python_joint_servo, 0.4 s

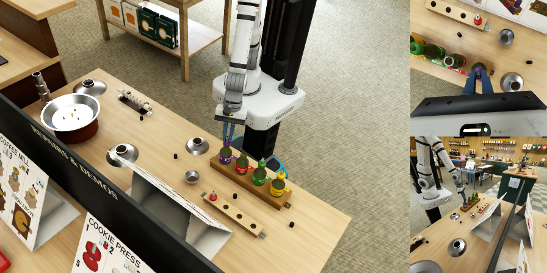R joints -35 9 143 -2 10 1, 369 216 166, 25 17 -95, 58 -81 1, 12. Torso joints 487. Camera 1032 822 1086, -47 -52 -72, -76 66 2
arm.servo_j([-0.613, 0.157, 2.489, -0.029, 0.183, 0.019])
arm.gripper.move(0.012)
torso.move(0.487)

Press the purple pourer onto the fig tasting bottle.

arm.servo_j([-0.614, 0.194, 2.494, -0.035, 0.144, 0.026])
arm.gripper.move(0.000)
